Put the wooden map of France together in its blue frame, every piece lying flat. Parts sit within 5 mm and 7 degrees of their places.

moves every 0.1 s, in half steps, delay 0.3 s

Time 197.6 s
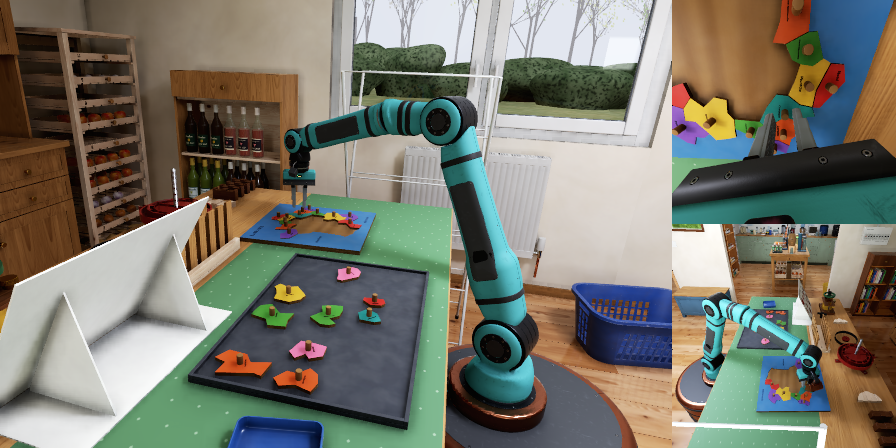C519 R470616629500600500400500493024

R502490363500490500500
R500494363500490500500
R500496363500490500500
R500498362498490500500
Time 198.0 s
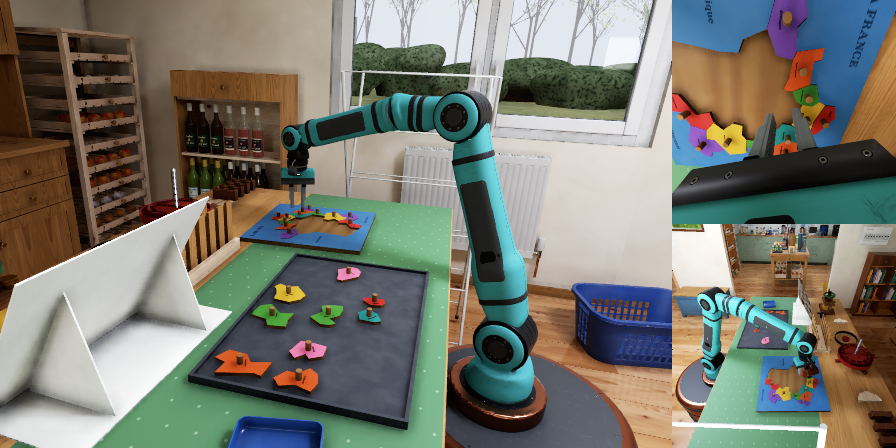C519 R470612610500600500401500487024

R502498362498490500500
R502498362498490502500
R502496364500490502500
R502496363500490502500
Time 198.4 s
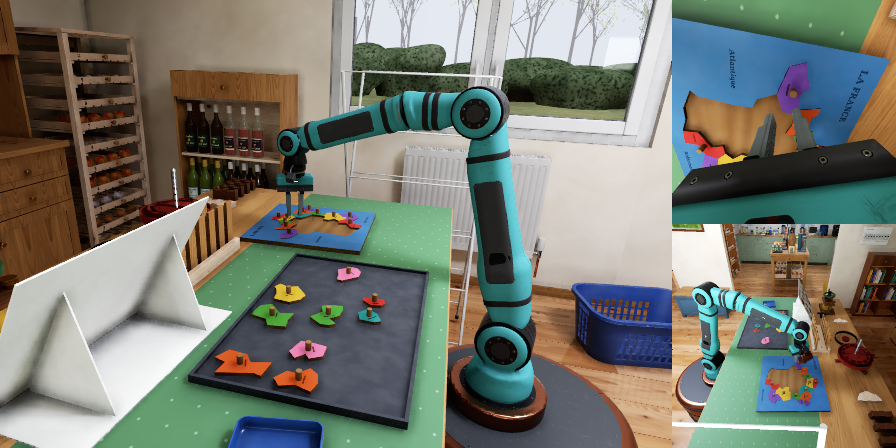C519 R470611587501600501402501481024

R500496362500490500500
R501498362498492500500
R500498363498492499500
R499498365498490499500
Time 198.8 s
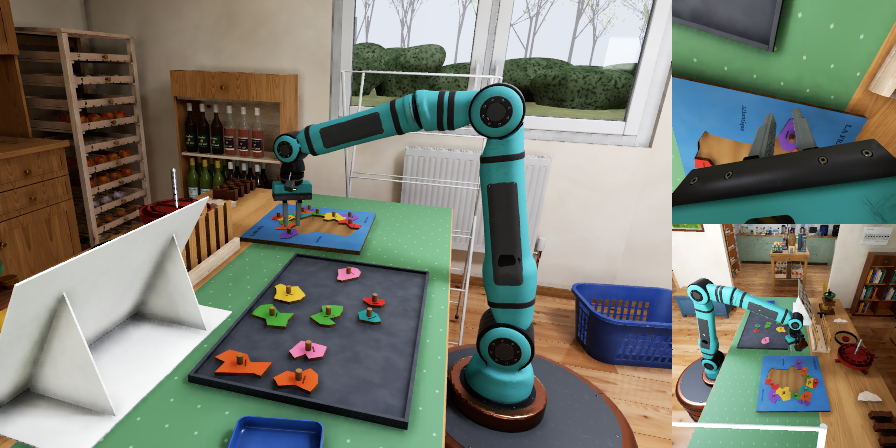C519 R470611563500600501403500475024

R501496365499490502500
R501498364499490502500
R501498363497490501500
R500498362498490499500
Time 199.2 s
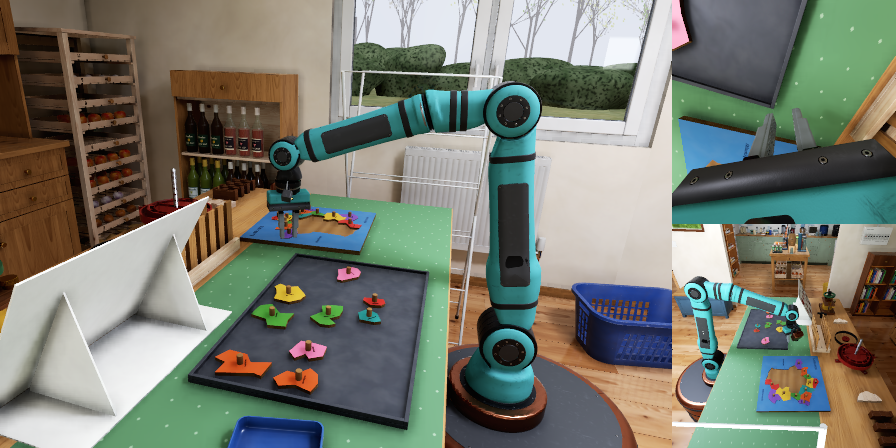C519 R470611539500600501405501470024

R501498364498490499500
R501496363498490499500
R501496364498490499500
R501496364498490499500
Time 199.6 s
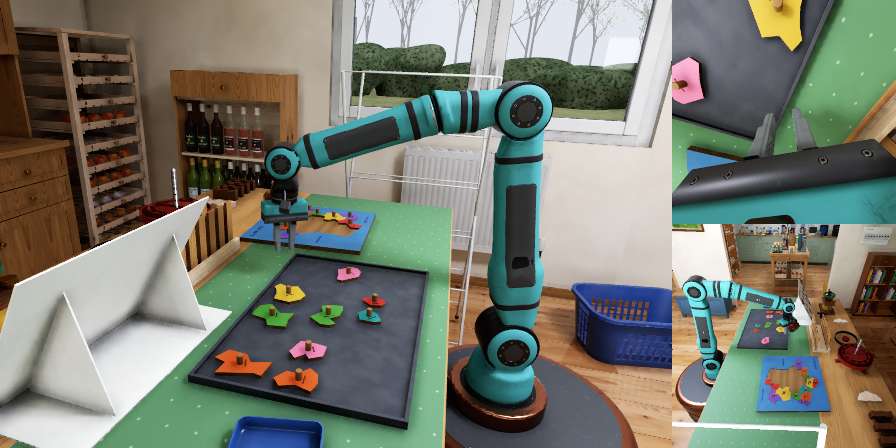C519 R470611515500600501407500464024

R501498365499490502500
R500498366499490502500
R499500377497490501500
R499504394498490499500
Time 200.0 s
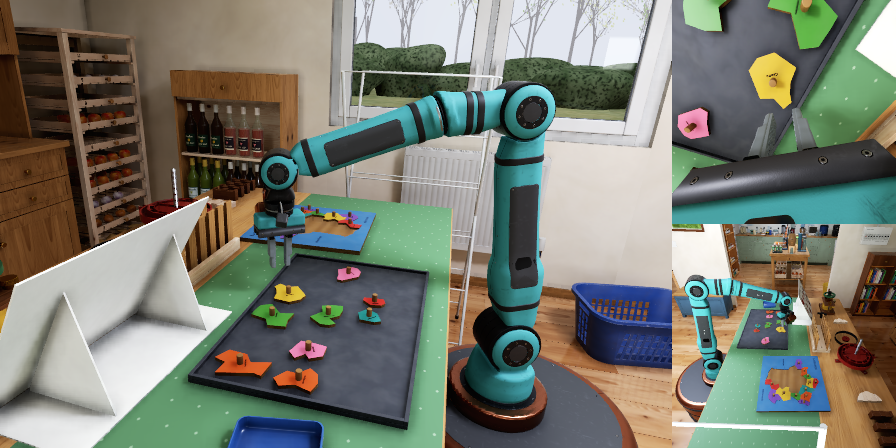C519 R470611492500600501409501458024

R499510419498492499500
R501512439
R502514463497496501500
R502516480
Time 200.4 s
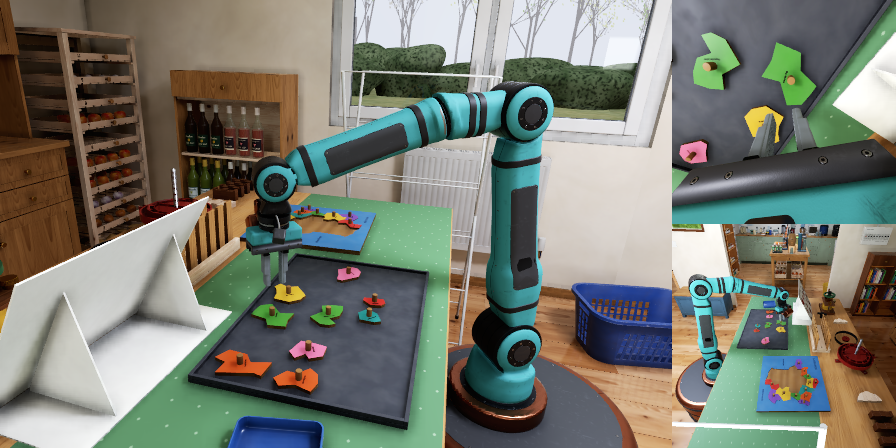C519 R470612470500600501412500453024

R502514492
R501512498500500500500
hold
hold
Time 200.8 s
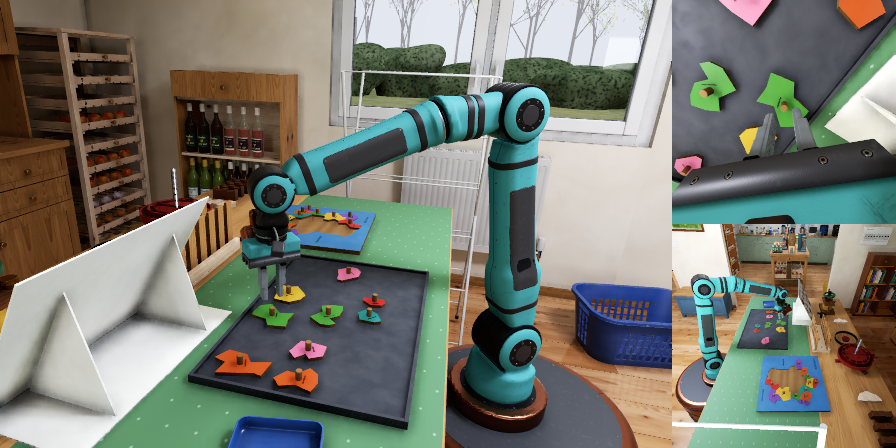C519 R470614461500600500413500450024

hold
hold
hold
hold
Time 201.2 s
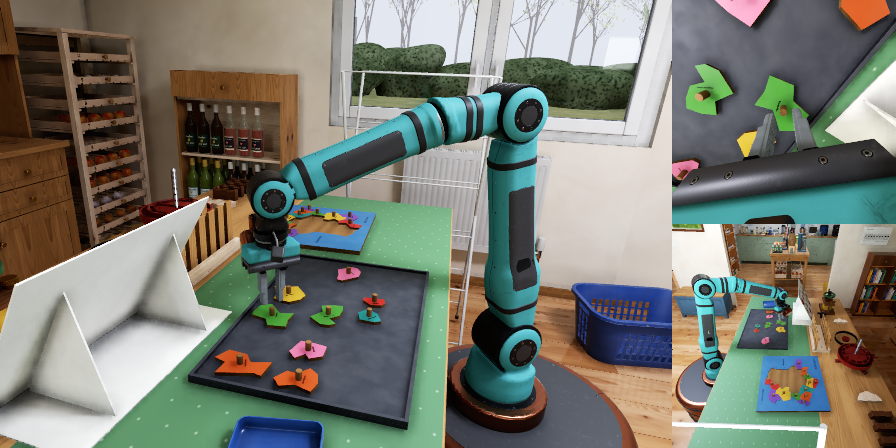C519 R470616461500600500413500450024

R501498505
hold
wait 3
R503510502
R503522502
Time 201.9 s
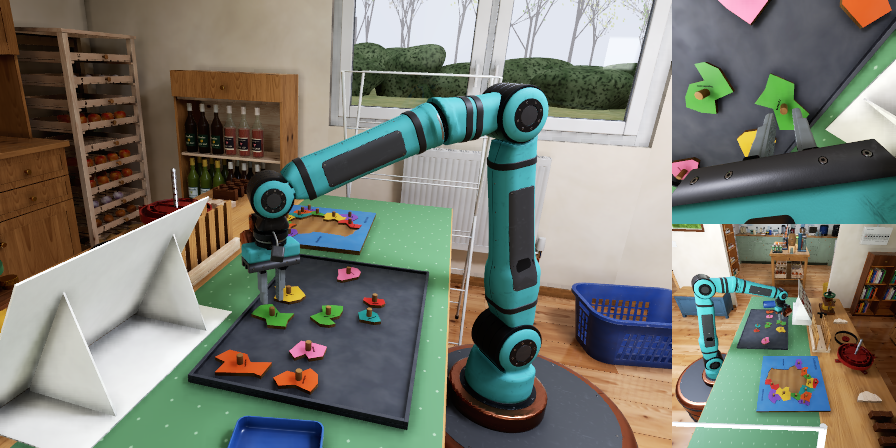C519 R470616461500600500413500450024

R502532504
R501530503
R501524503
R502518501
R502510501
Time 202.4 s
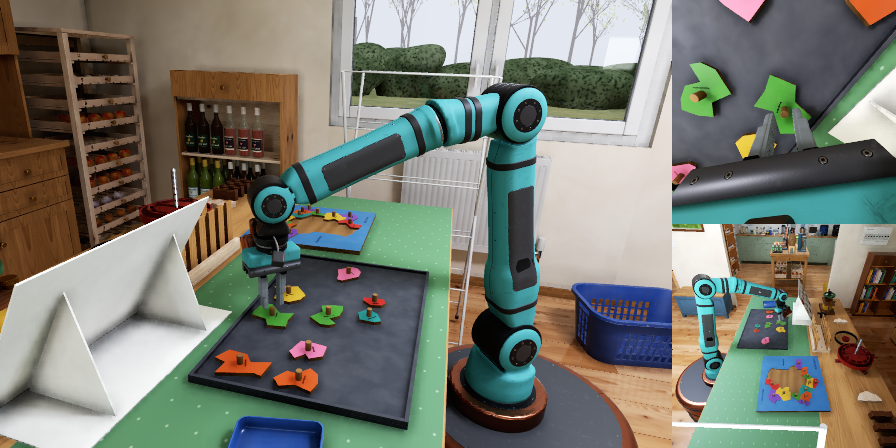C519 R470620461500600500413500450024

hold
hold
hold
R502498501500500500476
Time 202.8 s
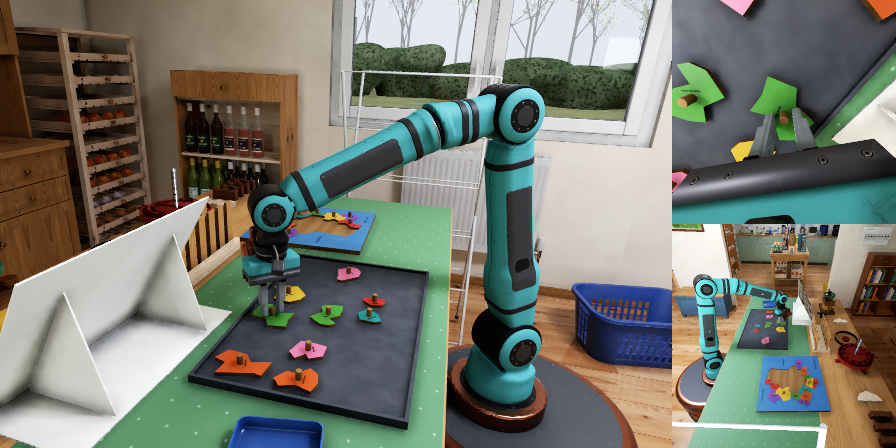C519 R470624462500600500413500450024

hold
hold
hold
R502494501
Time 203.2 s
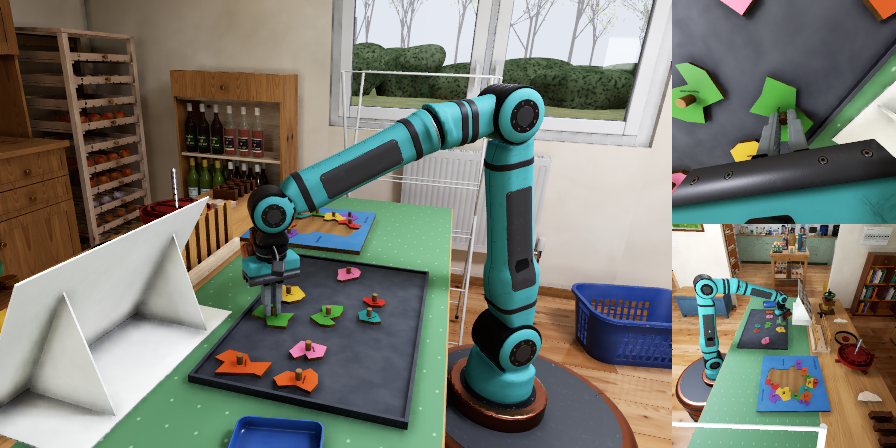C519 R470624462500600500413500450011

R502490501
R503478502
R504462505
R507452516
R511450534500502500500
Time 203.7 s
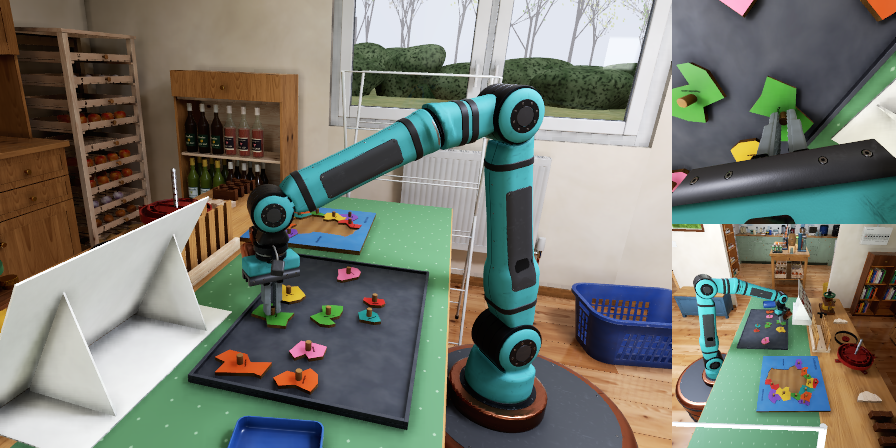C519 R470623462500600500413500450010

R517454558500504500500
R524462583500504500500
R533472605500504500500
R537480619500504500500
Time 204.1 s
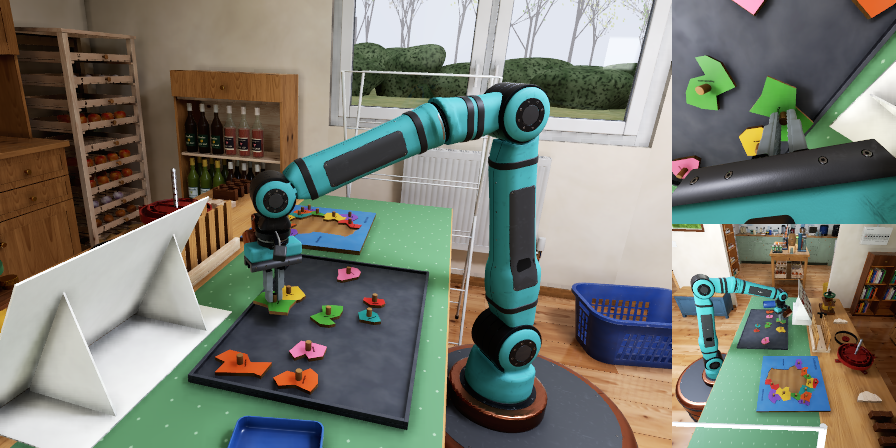C519 R471616465500600500413500451010

R539488629500506500500
R539492630
R539498631502506501500
R540498633
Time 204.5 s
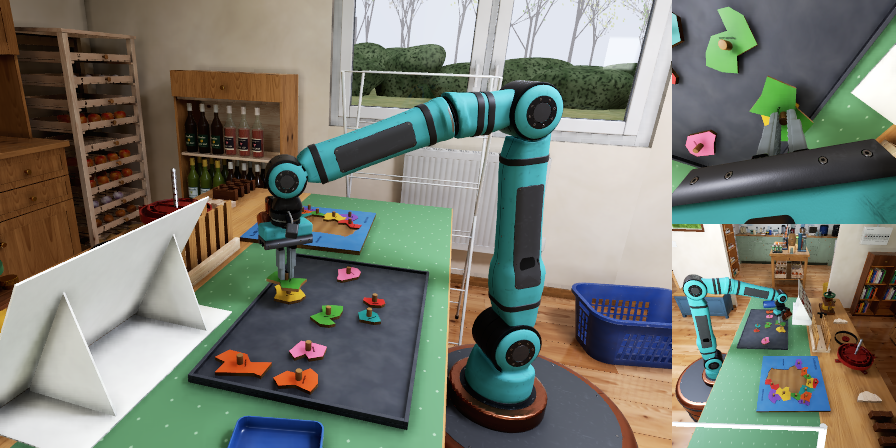C519 R476612483500600499412500453010

R540498633503506499500
R539498633
R540500633503506499500
R539498632
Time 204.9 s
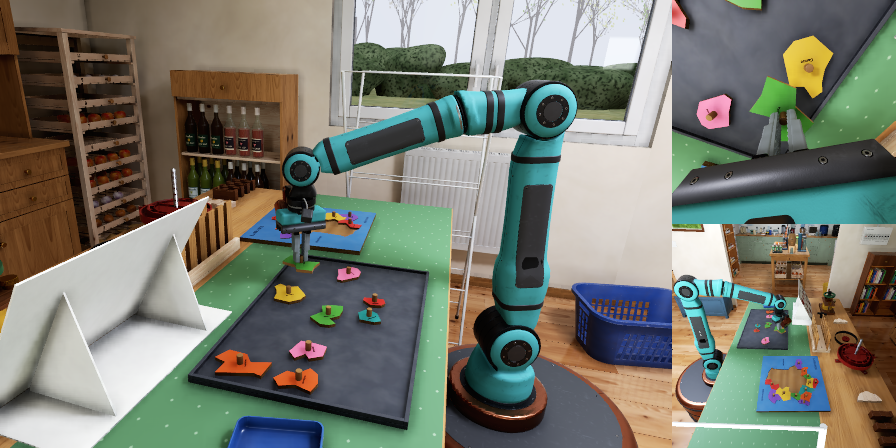C519 R483611506500600499410499456010

R540498631502506501500
R539498630
R539500632502506501500
R539498631
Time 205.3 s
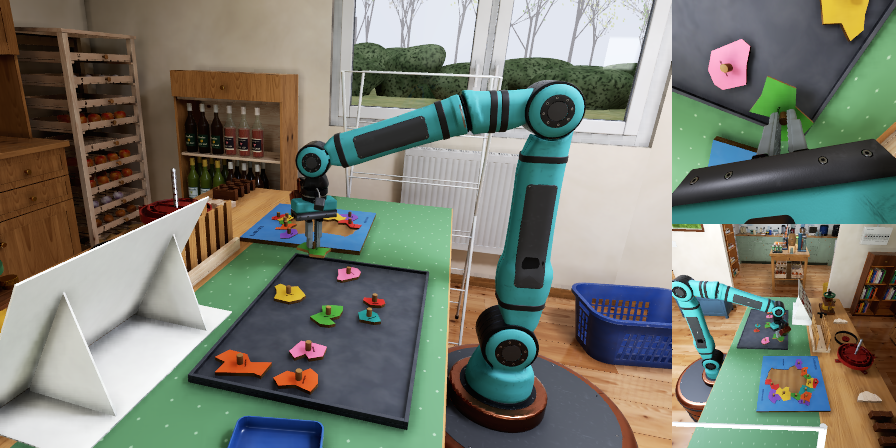C519 R489611529500600500409500459010

R539498632503506499500
R540498632
R538500633501506498500
R539498632
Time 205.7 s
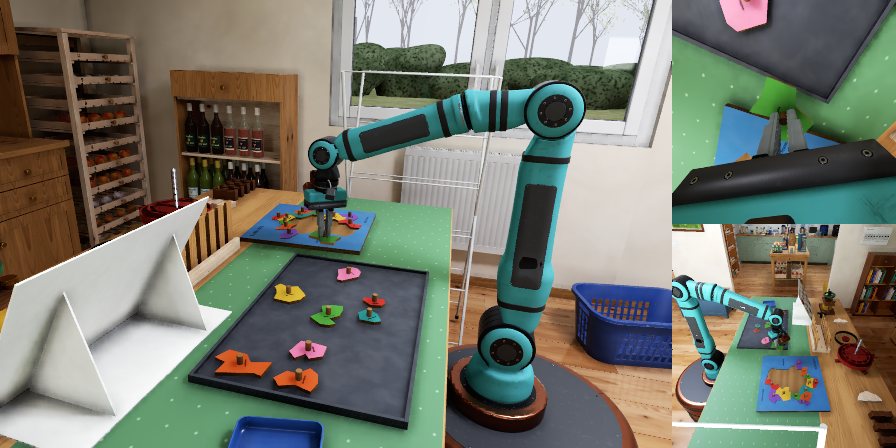C519 R496611551499600499408499461010

R538498631502506501500
R540498631
R537500623503506499500
R533504612
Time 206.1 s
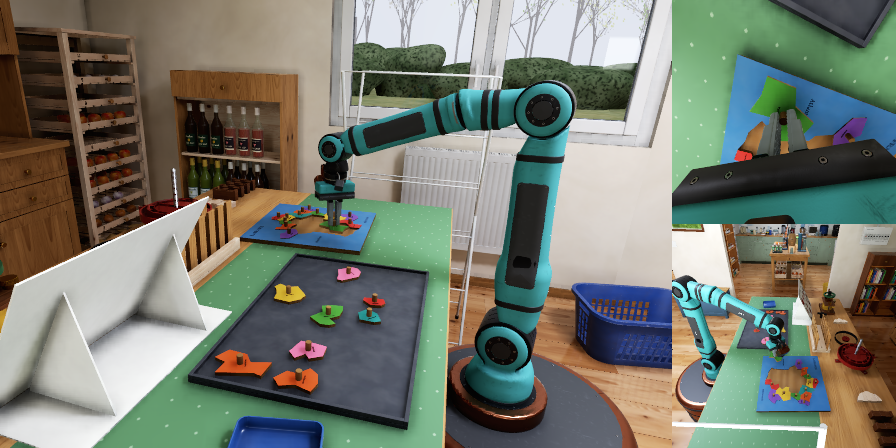C519 R502611574500600499407500464010

R527508590503504499500
R521512569502504501500
R514514545
R507516528
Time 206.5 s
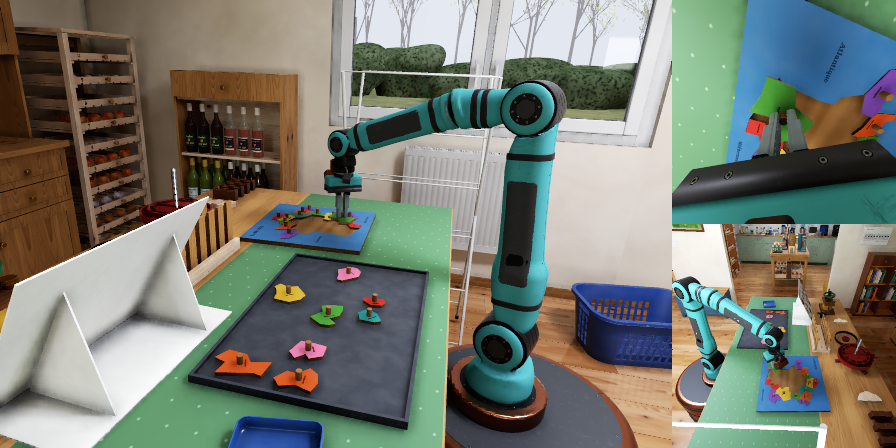C519 R508612595500600499406500467010

R504514512
R503512505
R502508501
hold
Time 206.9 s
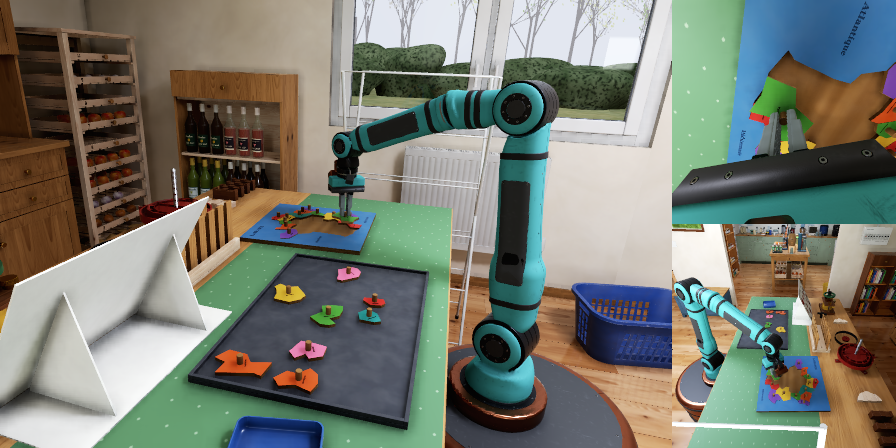C519 R511615603500600500405500469010

hold
hold
hold
hold
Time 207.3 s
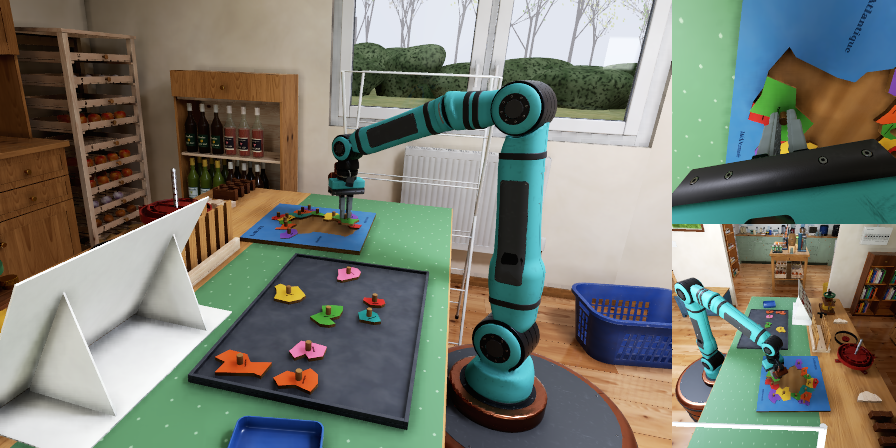C519 R511616604500600500405500469010

R501498496
R500498494
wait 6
R503506499
R503516499
R503522499
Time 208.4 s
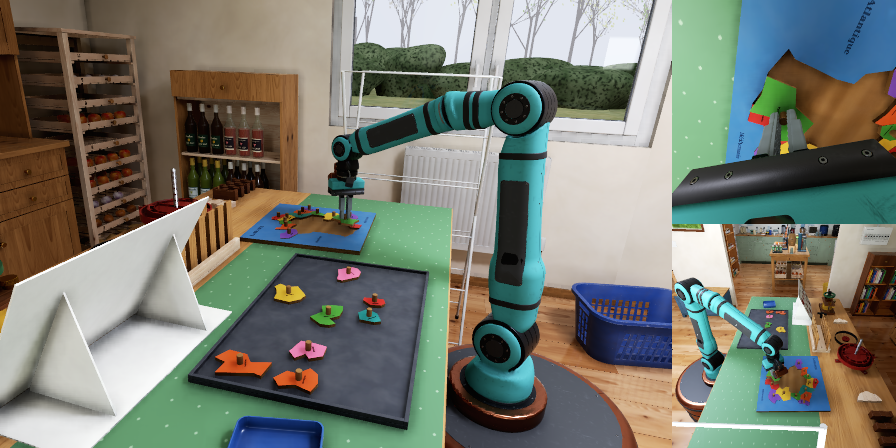C519 R511617603500600500405500469010

R501522496
R501516496
R501512498
R501510498
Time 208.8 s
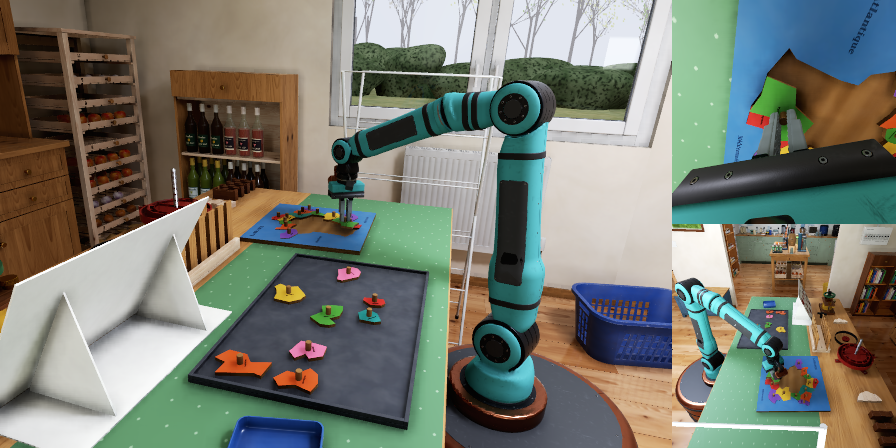C519 R511620604500600500405500469010

R503510499
R503508499
R504506499
R504502499
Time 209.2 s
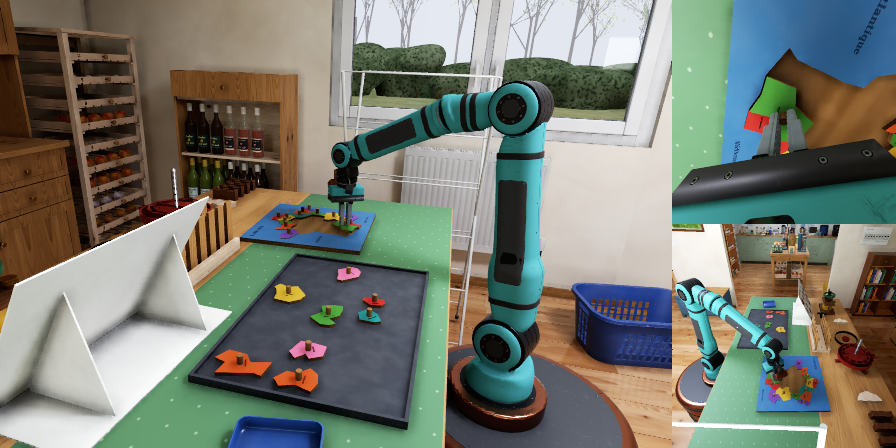C519 R511622603500600500405500469010

R504500499
hold
hold
R503498499
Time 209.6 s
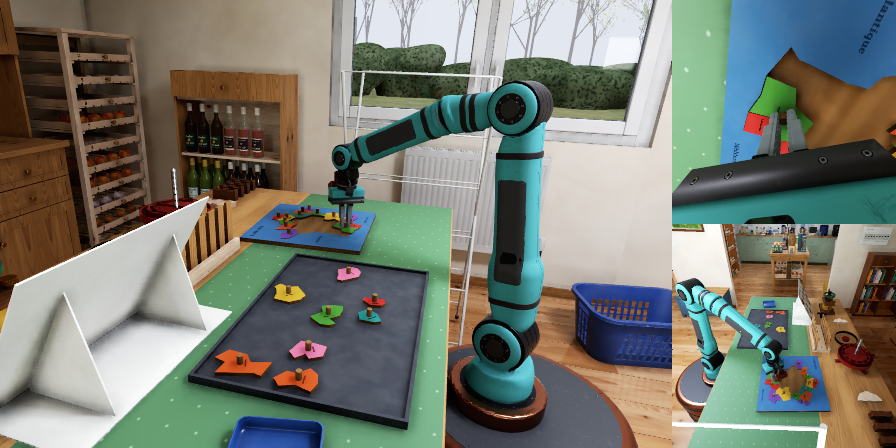C519 R511624604500600500405500469010

hold
hold
R501498498500500500514
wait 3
R503494499
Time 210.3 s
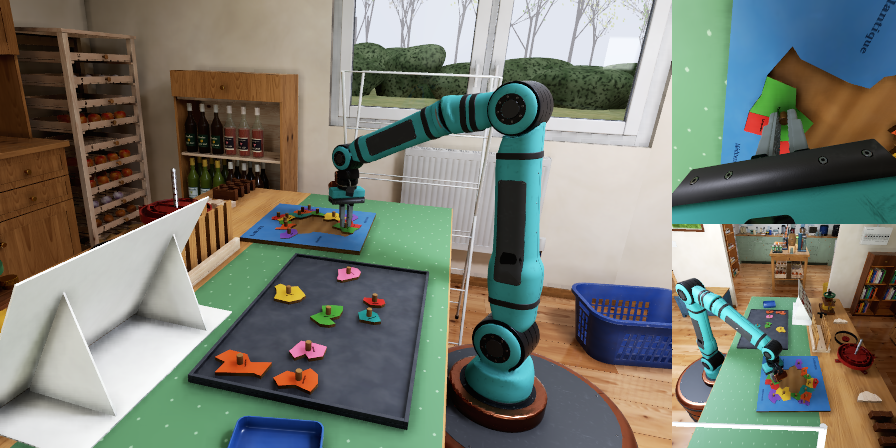C519 R511624604500600500405500469022

R503490499
R501478496
R502462494500498500500
R501452484500492500500
R502450469500482500500
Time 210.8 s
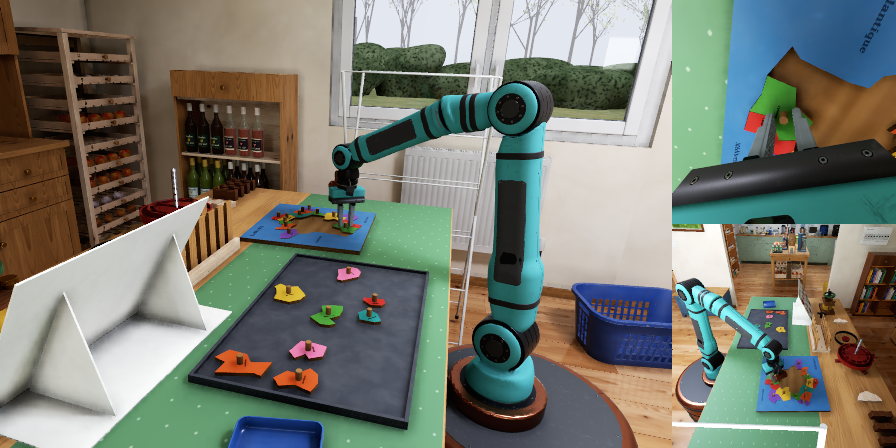C519 R511623604500600500405500469024

R501456448500472500500
R500462432500462500500
R502472420500458500500
R503482419500454500500
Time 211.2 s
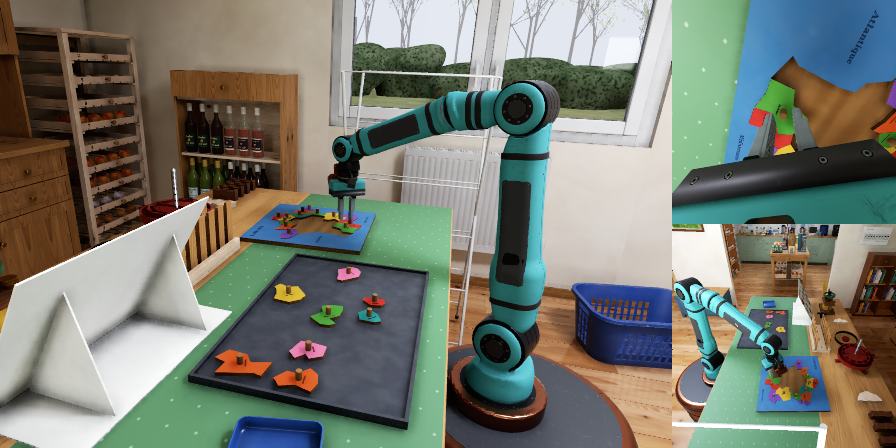C519 R511616601500600500407500463024

R502488418500454500500
R502494416499454502500
R502496417499456502500
R502498418499456501500
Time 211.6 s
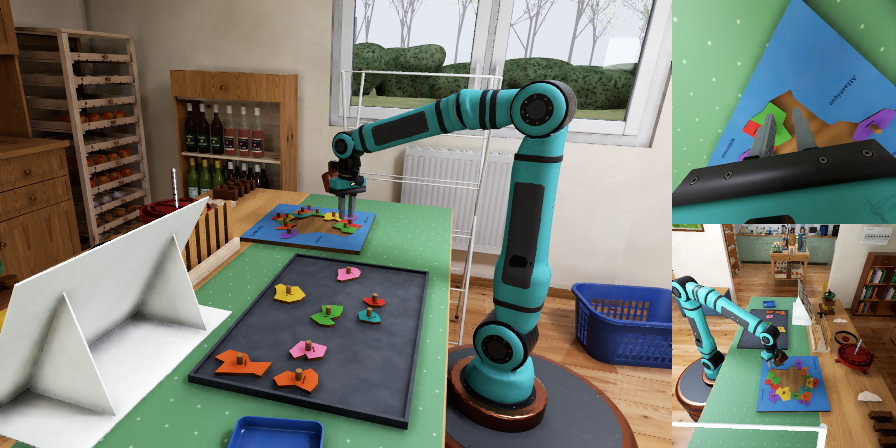C519 R511612587500600500420500440024

R502496418500456500500
R502498418500454500500
R502498417500454500500
R502498419498454501500
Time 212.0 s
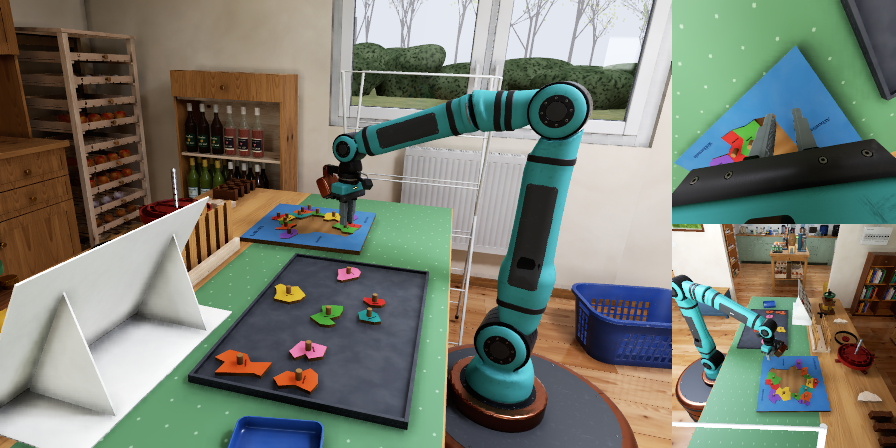C519 R512611573500600500439500421024

R502498418498456501500
R502498419498456501500
R503498418500456500500
R502498418500454500500
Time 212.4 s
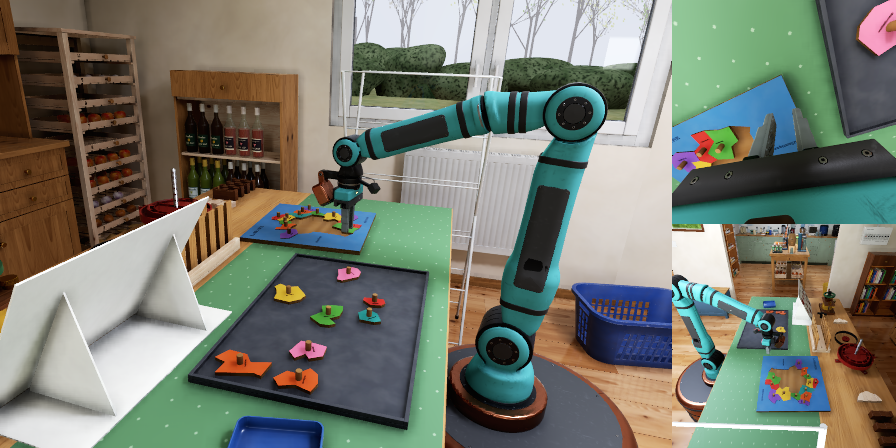C519 R512611559500600500463500407024

R503498418500454500500
R501496419498456500500
R501498420498456500500
R502498420498456500500
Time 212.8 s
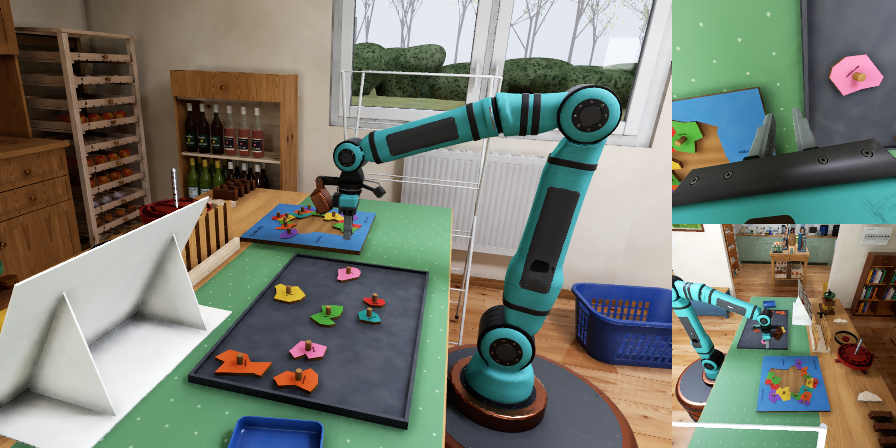C519 R512611545500600501490501400024

R504500418498454500500
R504502418498454500500
R502506425500458500500
R501510438500466500500
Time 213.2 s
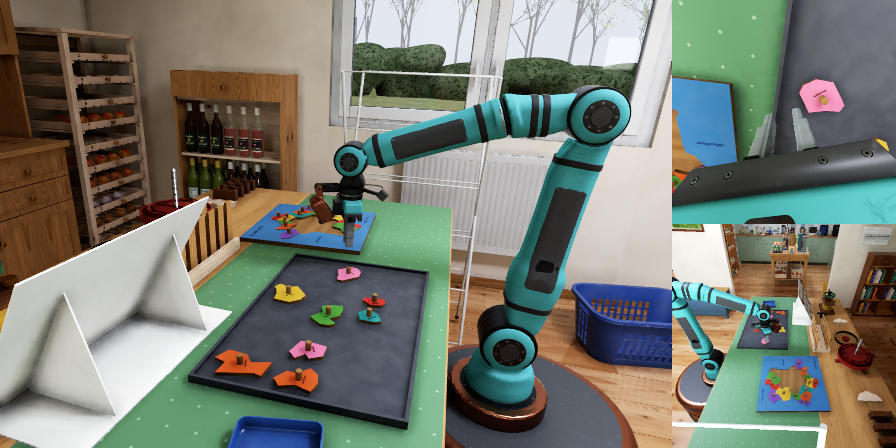C519 R512611531500600500517501402024

R501514456500476500500
R503516473498486499500
R501516487498492499500
R501514494
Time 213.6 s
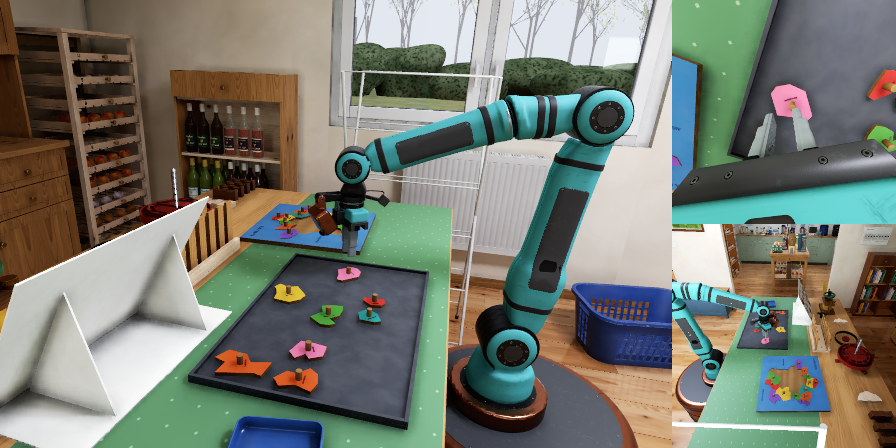C519 R512613518500600501541501409024

R501510498
hold
hold
hold
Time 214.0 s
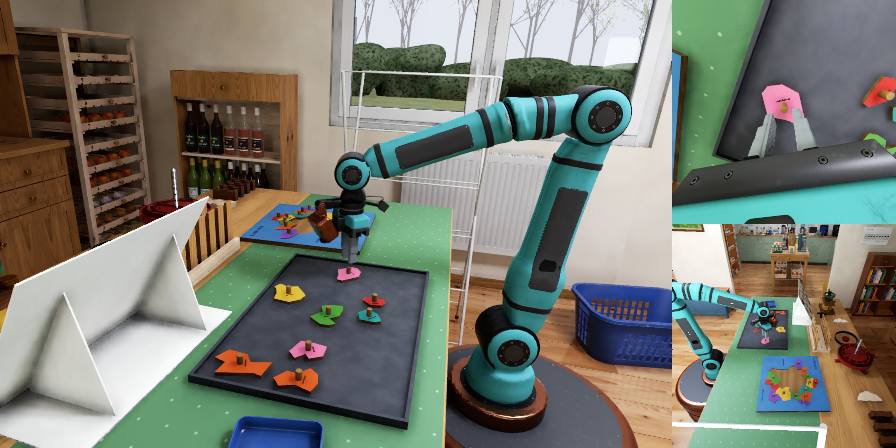C519 R512616515500600500545500411024

hold
hold
R502498501
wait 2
R502510501
R502524501
R502532501
R503532499
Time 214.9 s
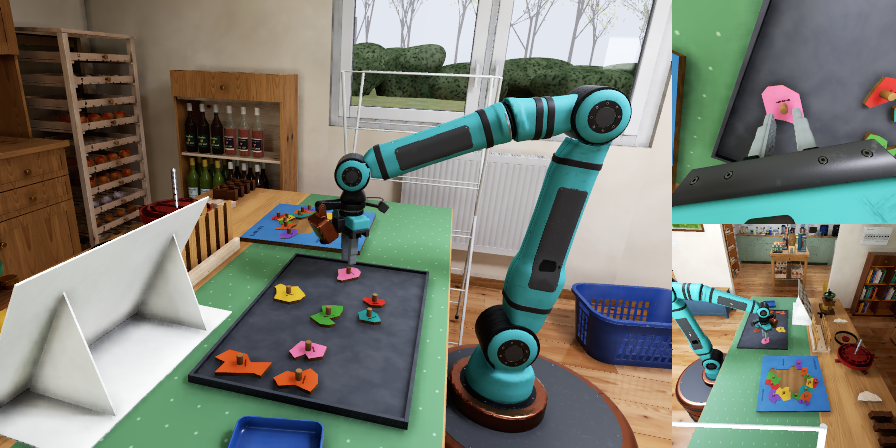C519 R512616516500600500545500411024

R503526499
R503520499
hold
R502504501
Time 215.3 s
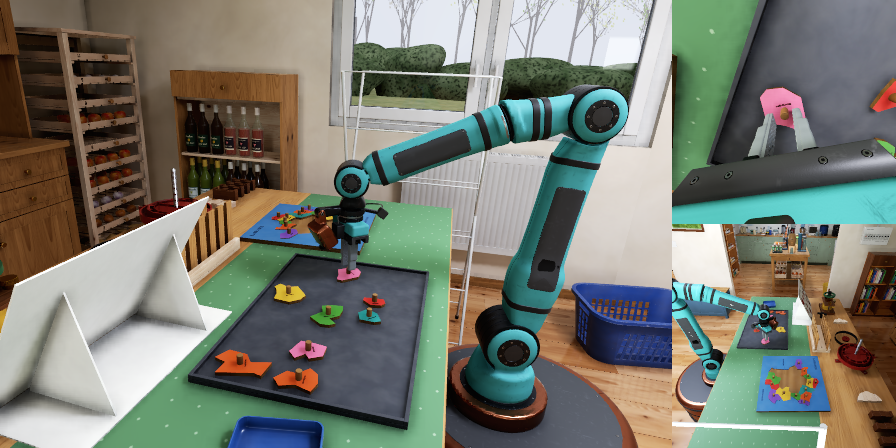C519 R512621516500600500545500411024

hold
hold
hold
R503498499500500500476
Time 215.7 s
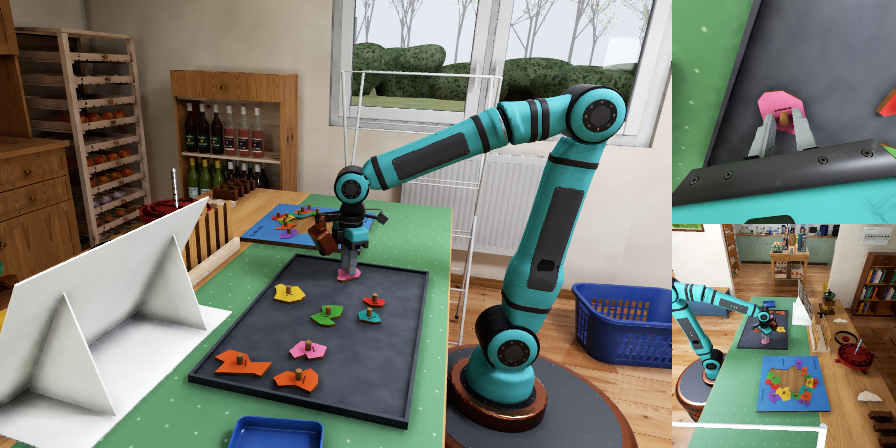C519 R512624516500600500545500411024

hold
hold
hold
R500494500
R500490500
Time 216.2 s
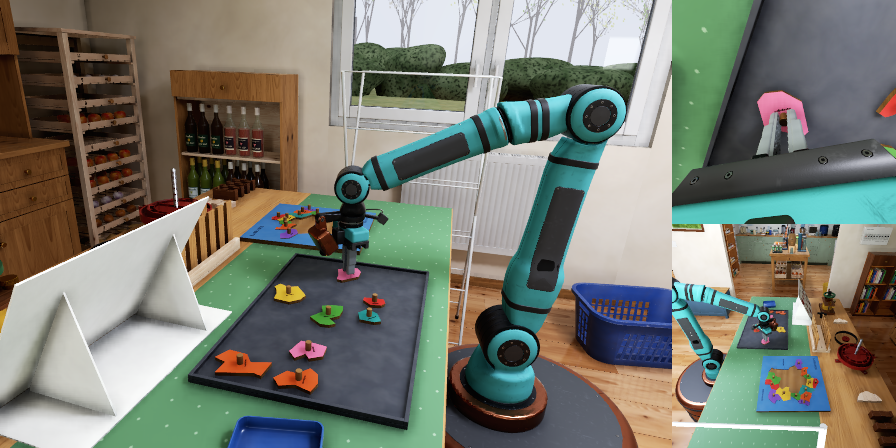C519 R512624516500600500545500411010

R502478501
R500464504499502502500
R499452515499504502500
R493450532500508500500
R488458556500512500500
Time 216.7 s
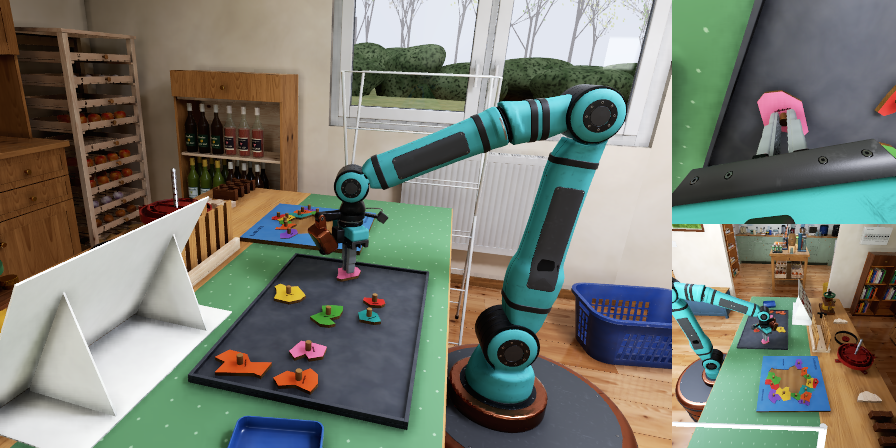C519 R512623516501600500545500411010

R479466581502518501500
R474474605502520501500
R470480622502522501500
R469488632501522498500
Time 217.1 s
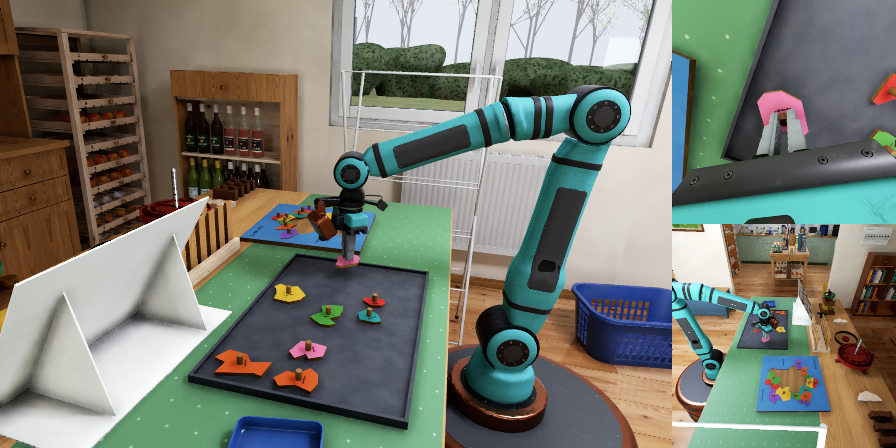C519 R511615521500600500542500409010

R468494635503522499500
R466498636503520499500
R467500636502520501500
R467500636502520500500
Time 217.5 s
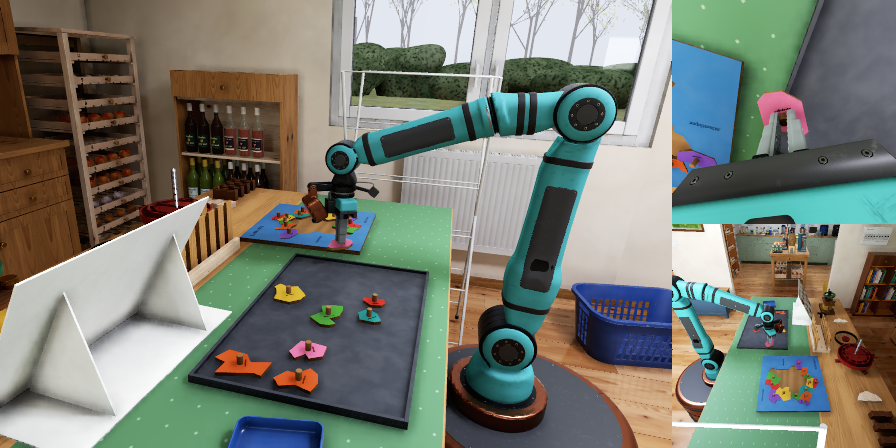C519 R506611540500600499529499404010

R467498636502522500500
R466498636502522500500
R466498637502522500500
R465500635502520500500
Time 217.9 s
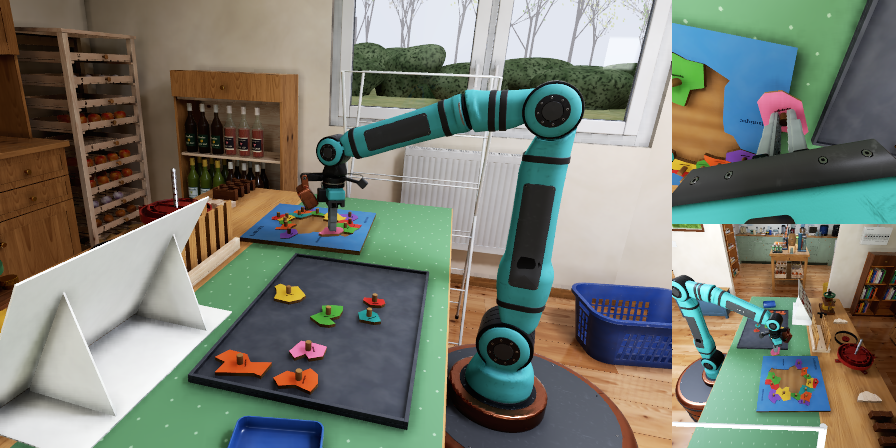C519 R500611564500600499517499402010

R466498636502520500500
R466498635502520500500
R466498636502522500500
R468500627502522500500
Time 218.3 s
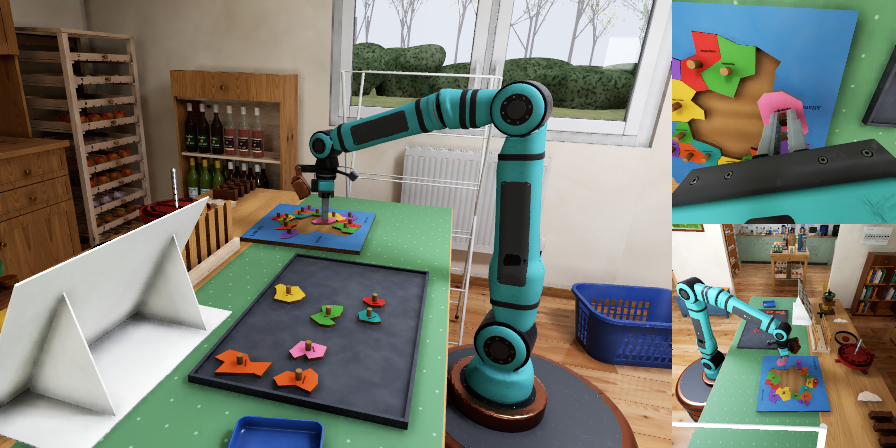C519 R494611588500600499504499400010

R472504612502522500500
R478506588502520500500
R482510567502516500500
R489512544500510500500
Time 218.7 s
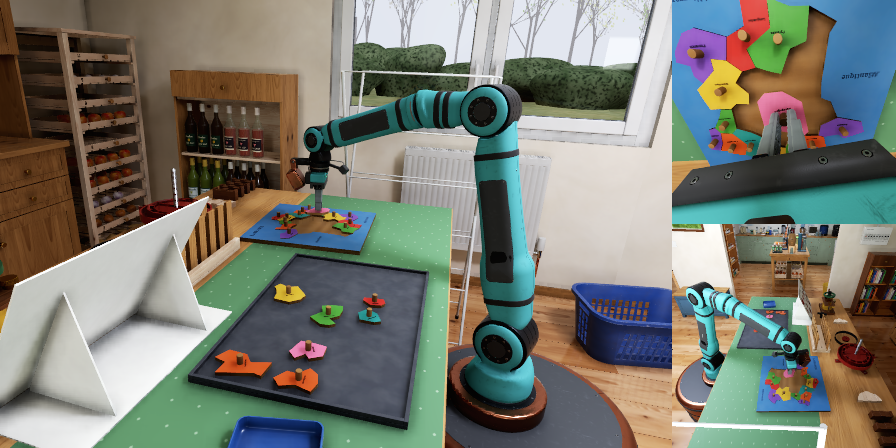C519 R488612611500600500491500400010

R494516525500506500500
R498514511
R498512502502502502500
R500508500
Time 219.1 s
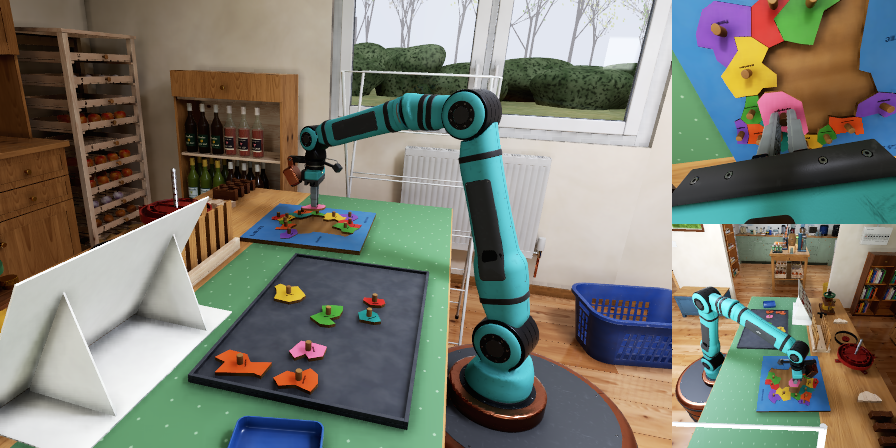C519 R484614625500600500481500402010

hold
R502500498500500500500
R502498498
hold
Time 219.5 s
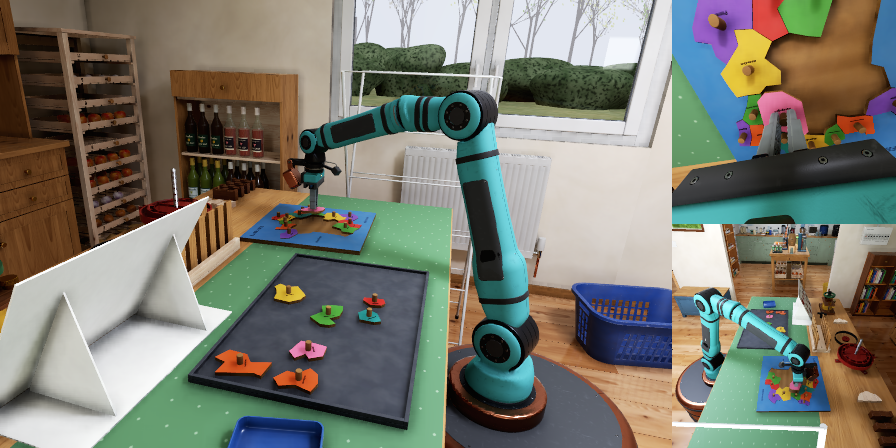C519 R483616627500600500480500402010

hold
hold
R502496498
hold
R501496496
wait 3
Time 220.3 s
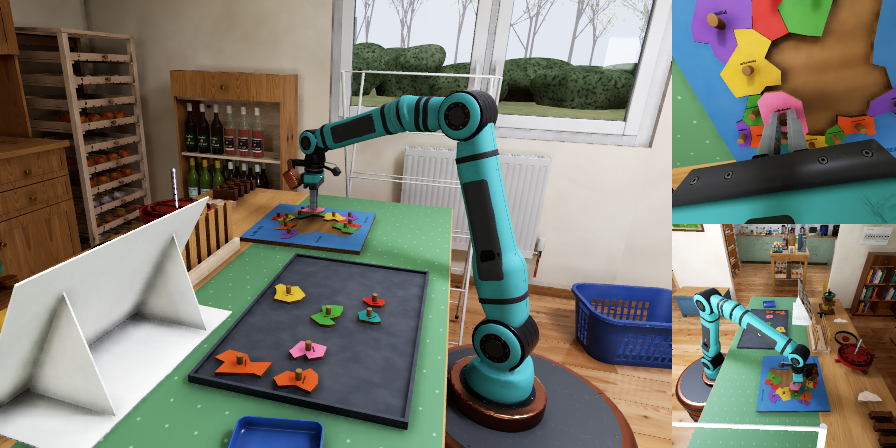C519 R483617627500600500480500402010

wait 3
R502506498
R502516498
R504522497
R504522499
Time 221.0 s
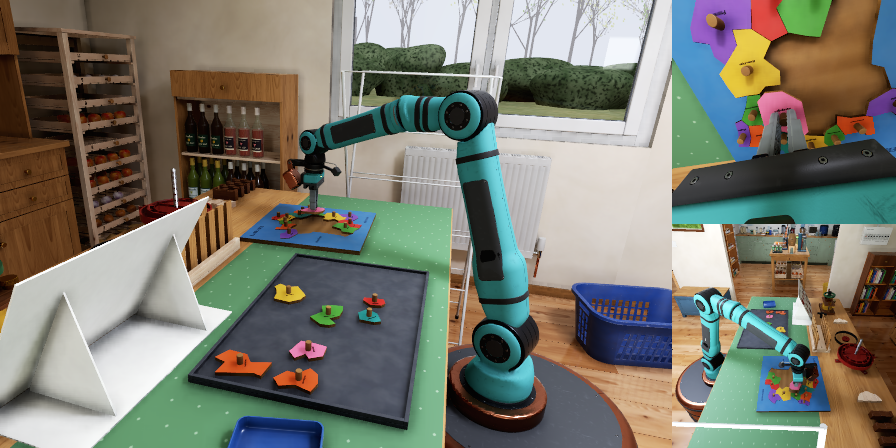C519 R483617626500600500480500402010

R504516499
R502512500
R500508498
R502508498
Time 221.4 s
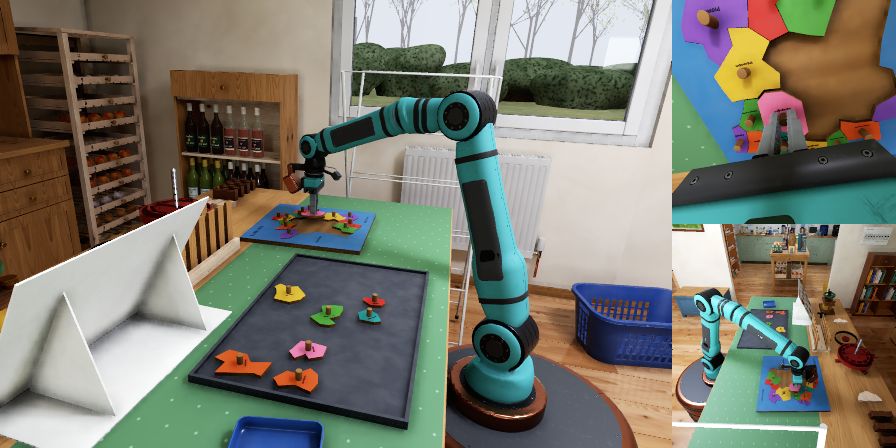C519 R484621626500600500480500402010

R502508498
R502506500
R502502500
R502500502
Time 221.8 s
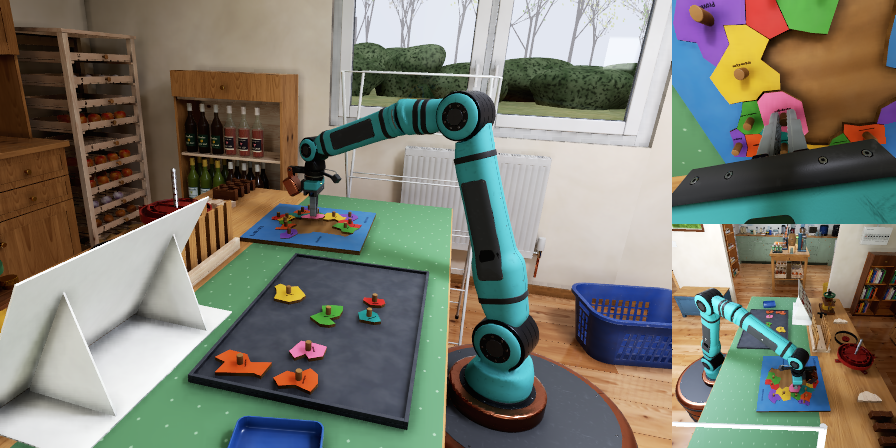C519 R484623626500600500480500402010

hold
hold
hold
R502498498500500500514
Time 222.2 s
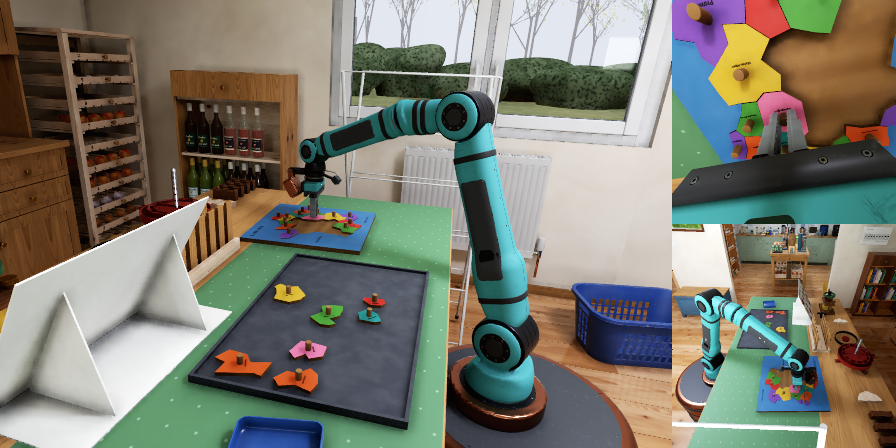C519 R484624627500600500480500402010

hold
hold
hold
R502496498
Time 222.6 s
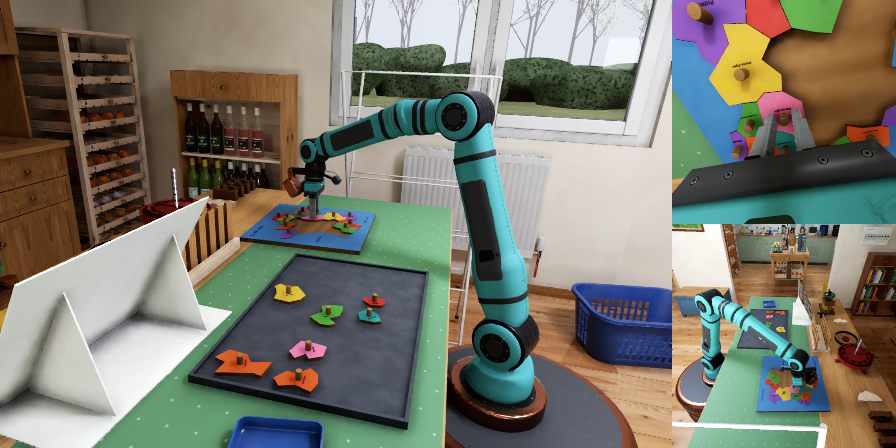C519 R484624627500600500480500402024

R502490498
R502484498
R501468496
R502456489
R503448473
R503452454
